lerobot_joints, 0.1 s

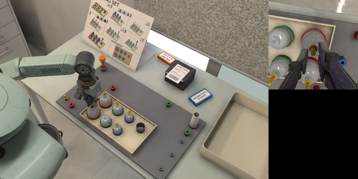R joints -82 111 58 130 53 98 117, 517 42 109, 0 0 -100, -9 100 0, 19. Torso joints 598. Base. Camera 59 -514 1044, 52 37 -77, 59 -81 0
{"j1.pos": -82.1, "j2.pos": 110.8, "j3.pos": 58.2, "j4.pos": 130.5, "j5.pos": 53.5, "j6.pos": 98.3, "j7.pos": 117.5, "grip.pos": 16, "t1.pos": 598.2, "forward.pos": 0.0, "left.pos": 0.0, "turn_left.pos": 0.0}

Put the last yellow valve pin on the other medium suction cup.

{"j1.pos": -82.1, "j2.pos": 110.9, "j3.pos": 57.9, "j4.pos": 130.1, "j5.pos": 53.1, "j6.pos": 98.7, "j7.pos": 117.6, "grip.pos": 16, "t1.pos": 598.3, "forward.pos": -0.2, "left.pos": 0.2, "turn_left.pos": 0.0}
